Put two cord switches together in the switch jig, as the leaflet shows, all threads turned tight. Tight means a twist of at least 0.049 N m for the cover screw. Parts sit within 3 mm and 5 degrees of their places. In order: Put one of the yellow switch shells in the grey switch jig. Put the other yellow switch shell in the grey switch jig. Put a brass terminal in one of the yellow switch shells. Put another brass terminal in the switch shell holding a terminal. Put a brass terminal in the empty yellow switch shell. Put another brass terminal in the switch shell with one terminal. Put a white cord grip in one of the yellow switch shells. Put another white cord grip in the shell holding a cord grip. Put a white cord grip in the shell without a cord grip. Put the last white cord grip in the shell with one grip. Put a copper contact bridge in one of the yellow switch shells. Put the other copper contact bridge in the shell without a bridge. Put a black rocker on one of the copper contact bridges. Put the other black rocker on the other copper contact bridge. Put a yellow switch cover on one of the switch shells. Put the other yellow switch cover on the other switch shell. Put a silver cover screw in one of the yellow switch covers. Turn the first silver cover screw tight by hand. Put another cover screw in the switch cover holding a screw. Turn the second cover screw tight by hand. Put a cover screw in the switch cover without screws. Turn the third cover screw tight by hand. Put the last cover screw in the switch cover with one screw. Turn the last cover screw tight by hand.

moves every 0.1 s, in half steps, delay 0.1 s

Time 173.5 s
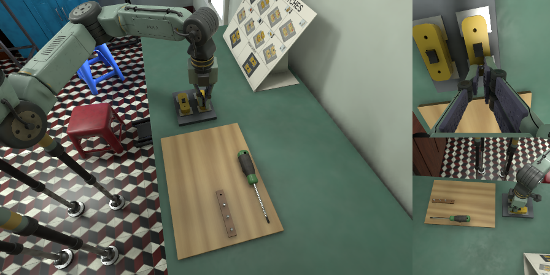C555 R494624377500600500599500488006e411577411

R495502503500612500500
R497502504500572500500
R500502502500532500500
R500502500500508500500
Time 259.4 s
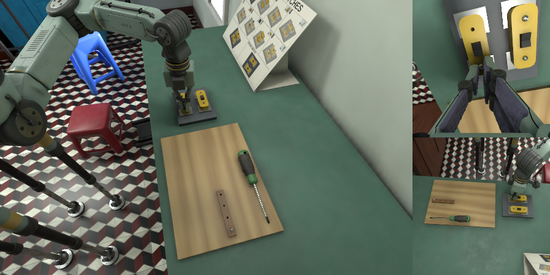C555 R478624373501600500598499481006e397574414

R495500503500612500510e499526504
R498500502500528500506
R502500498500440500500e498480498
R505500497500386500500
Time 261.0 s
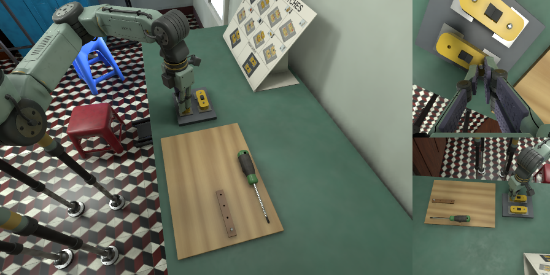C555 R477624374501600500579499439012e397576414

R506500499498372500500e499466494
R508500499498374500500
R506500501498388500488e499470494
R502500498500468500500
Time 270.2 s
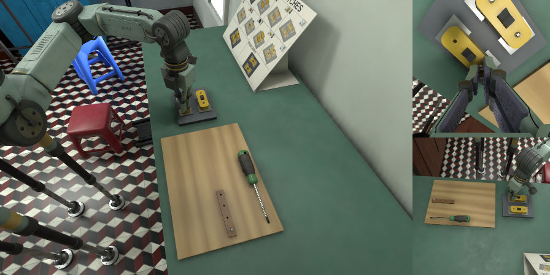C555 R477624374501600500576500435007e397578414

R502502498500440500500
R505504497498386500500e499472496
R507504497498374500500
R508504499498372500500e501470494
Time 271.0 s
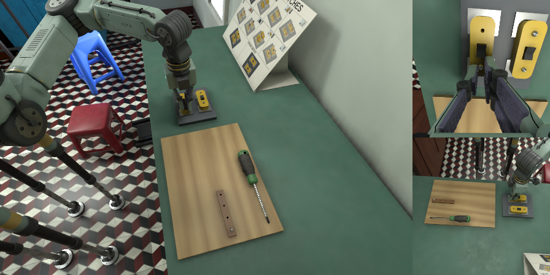C555 R479624374501600500599499513007e398572414

R494502501500626500500e499530506
R494502501502628500500
R493502503502612500506e497522504
R498502502500528500500
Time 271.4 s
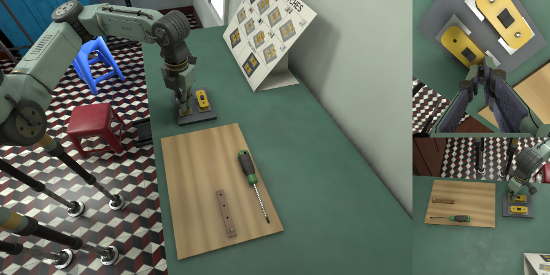C555 R477624374501600500575500434006e397578414

R502502498498438500500
R507502497498384500500e501476496
R509504497498374500500
R508504499500372500500e501466494
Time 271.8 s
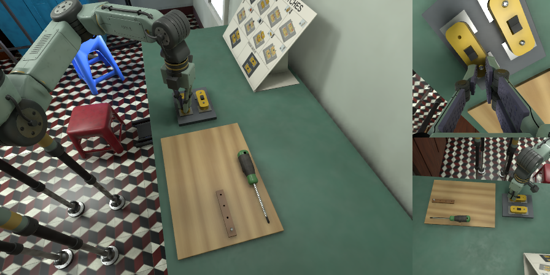C555 R478624374501600500599499488012e397574414

R506504499498388500488e501470494
R502504498500468500500
R498504498500552500500
R494504499500604500500e497528506
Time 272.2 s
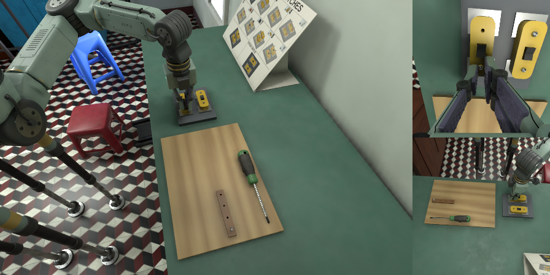C555 R479624374501600501599499517007e398572414

R494502501500616500500
R494502501502614500500e497528506
R496502501502608500500
R496502501500574500500e500516502
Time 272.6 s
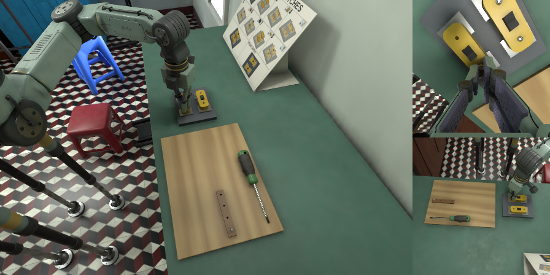C555 R477624374501600501582499442006e398577414

hold
hold
hold
R502502500500458500510
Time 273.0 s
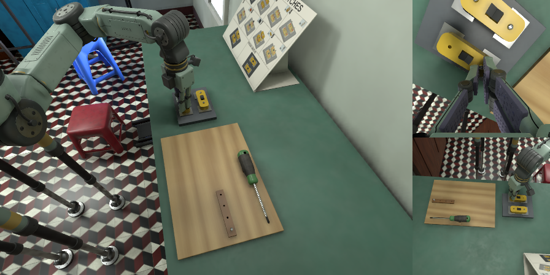C555 R477624374501600500574499432006e397578415

R504502499500412500506e503480496
R506502499498388500500
R507504497498384500500e499472496
R506504499498388500500
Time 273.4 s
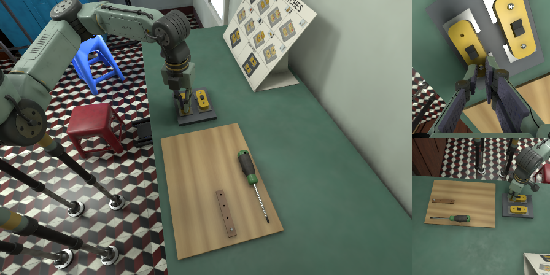C555 R478624374501600500600499494012e397574414

R506504499500402500488e501472494
R502504500500480500500
R496502499500566500500e497516504
R494502499500614500500
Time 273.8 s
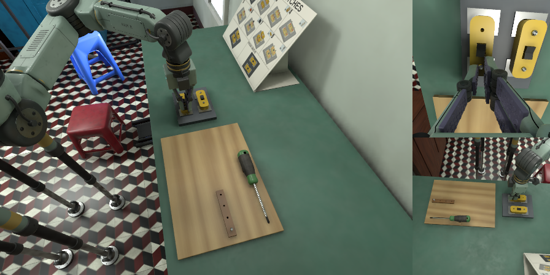C555 R479624374501600500599499514006e398572414

R494502501500628500500e499532506
R493502503502628500500
R493502503502614500506e497522504
R498502502500530500500
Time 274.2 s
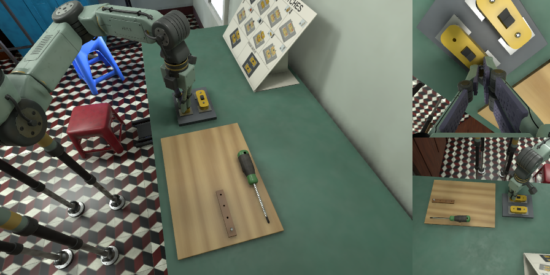C555 R477624374501600500576499435006e397578415

R502502498498440500500e503486496
R506502499498386500500
R506504499498372500500e501470494
R508504499498370500500
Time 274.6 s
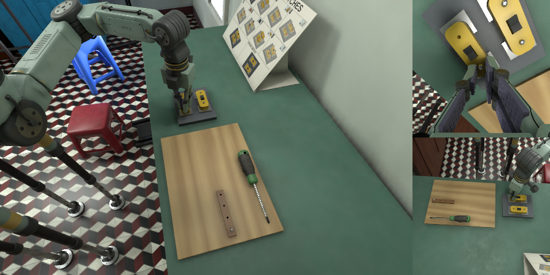C555 R478624374501600500599499488012e397574414

R506504499498388500488e501472494
R502504498500474500500
R496504497500562500500e497514504
R494502499500616500500
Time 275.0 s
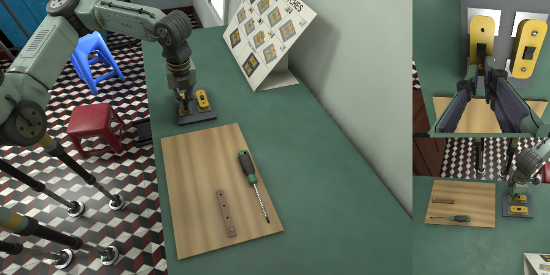C555 R479624373501600500599499514006e398572414

R494502501500628500500e497528506
R493502503502628500500
R495502503502614500506
R498502502500532500500e498508502
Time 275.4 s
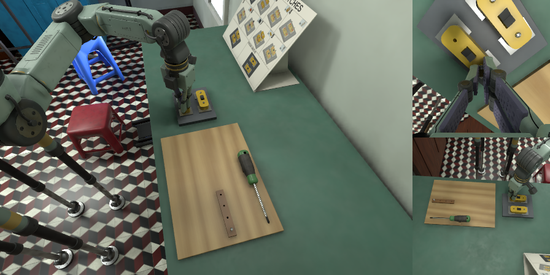C555 R477624374501600500576500435007e398578415

R504502501500442500500
R504504499500388500500e499472496
R507504497498376500500
R506504499498374500500e497470495
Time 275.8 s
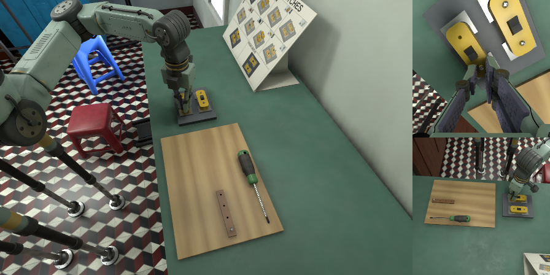C555 R478624374501600500599499488012e397574414

R508504499498388500488
R504504499500466500500
R498504498500554500500e502514502
R494504499500604500500
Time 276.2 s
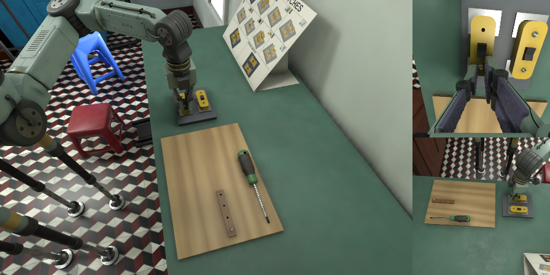C555 R479624373500600500599500516007e398572414

R494502501500614498500e495526505
R494502501500618500500
R495502503502610500500e495524505
R497502504500572500500
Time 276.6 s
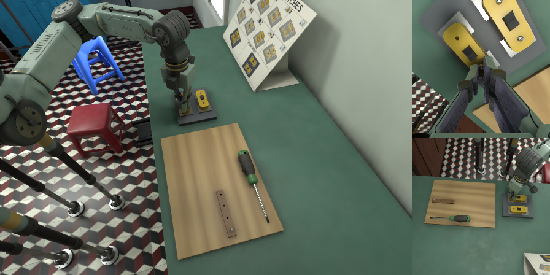C555 R477624374501600500582500443006e398577414

R500502502500532500500
hold
hold
R500502500500502498510
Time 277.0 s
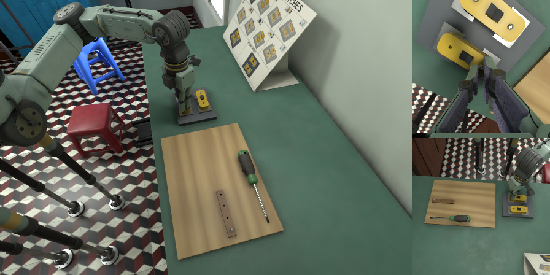C555 R477624374500600500574500432006e398578415

R500502502500502498506
hold
hold
R500502500500494500500
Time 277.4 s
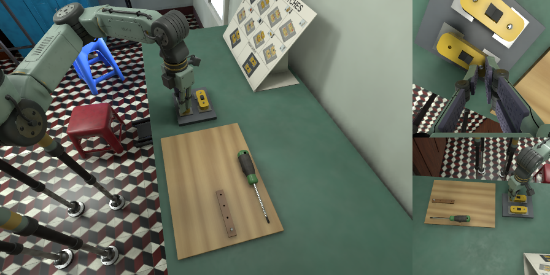C555 R477624374501600500573499432011e397578415

R502502500500452500500
R504502499500408502500e503476496
R506504499498384502500
R507504497498384500488e499472496
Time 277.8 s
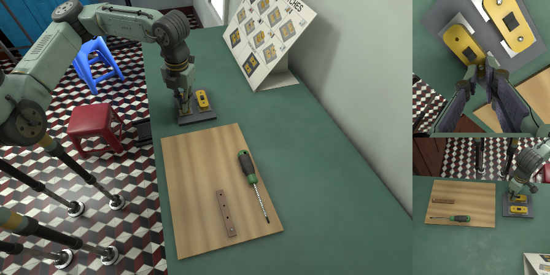C555 R478624374500600500598500479012e398575414

R504504499500424500500
R502504498500468500500
hold
hold
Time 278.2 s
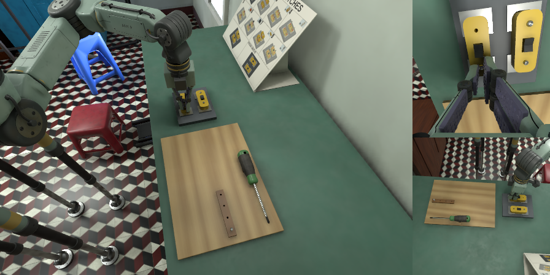C555 R478624374500600500599500512006e398572414

hold
hold
hold
R500502500500508498500
